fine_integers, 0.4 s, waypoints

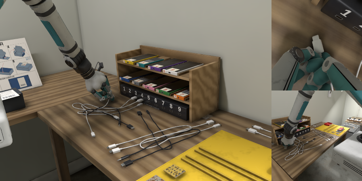R 600 288 17, 52 3 -85, -24 -96 -18, 5, tips 0 -4 140, -21 7 91, 10 10 152, 13 5 115, 9 -6 116. Base. Camera 159 -779 459, 45 82 -34, 86 -50 -7
59984,28812,1694,-28934,4253,-8113,532,0,-433,14000,-2069,715,9054,997,974,15181,1268,524,11540,912,-634,11612,0,0,0

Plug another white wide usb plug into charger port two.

59989,28818,1692,-28933,4255,-8112,57,0,24,13692,-2061,626,9395,780,753,15068,1214,68,11137,1169,-268,11183,20,11,1
